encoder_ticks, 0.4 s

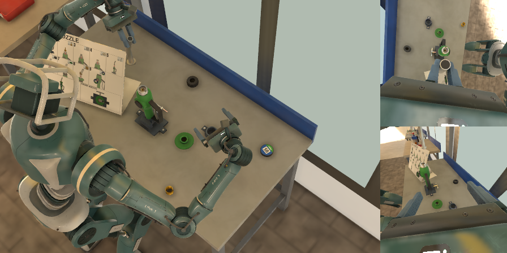R joints 21 54 14 94 -62 90 -64, 451 -337 327, 32 89 -33, 94 -27 19, 110. L joints 100 23 -59 73 -69 109 -32, 473 63 444, -13 -41 -90, -99 11 10, 20. Torso joints 343. Base. Camera -205 -977 1826, 34 39 -86, 66 -75 -8
2286,2660,2203,3122,1338,3067,1315,110,3184,2305,1372,2883,1263,3284,1687,20,343,0,0,2048

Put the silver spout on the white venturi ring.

2287,2661,2203,3122,1339,3067,1316,110,3192,2300,1321,2924,1296,3231,1696,0,342,0,0,2048
